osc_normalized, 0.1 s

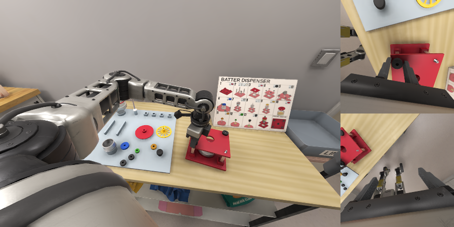R 365 -172 330, 0 0 -100, 0 -100 0, 110. L 417 164 120, 0 0 -100, 99 10 0, 33. Base. Head 39 39. Camera 107 54 532, 60 49 -63, 63 -78 0

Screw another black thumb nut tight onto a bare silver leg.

[0.000, 0.000, 0.000, 0.000, 0.000, 0.000, -1.00, 0.000, 0.000, 0.000, 0.000, -0.001, 0.013, 0.40, 0.000, 0.000, 0.000, 0.000, 0.000]
